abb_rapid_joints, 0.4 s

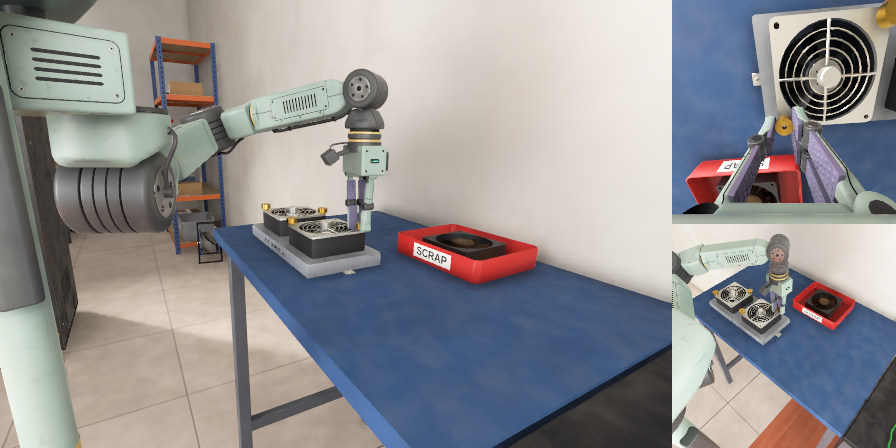R joints -51 101 72 117 71 100 131, 629 -64 86, -1 0 -100, 33 94 0, 20. Torso joints 579. Base. Camera 95 -542 255, 68 70 -24, 72 -69 1
MoveAbsJ [-51.3,101.3,72.4,116.8,71.4,100.3,130.5], vmax, fine, tool0;
g_MoveTo 19.8;
Set_torso [579.0];
Set_base [0.0,0.0,0.0];

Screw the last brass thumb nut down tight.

MoveAbsJ [-52.1,102.6,72.7,117.1,70.5,98.9,148.0], vmax, fine, tool0;
g_MoveTo 11.5;
Set_torso [580.3];
Set_base [-0.1,0.2,0.0];
